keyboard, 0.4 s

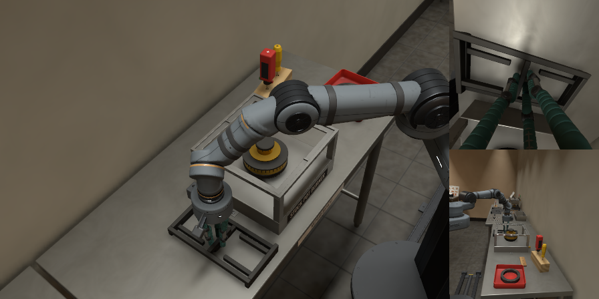R -91 1057 684, 0 100 0, -93 0 -37, 20. Base. Camera 1087, -5 72 69, 100 7 0

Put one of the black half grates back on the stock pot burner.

> d1 r93 w1 x11
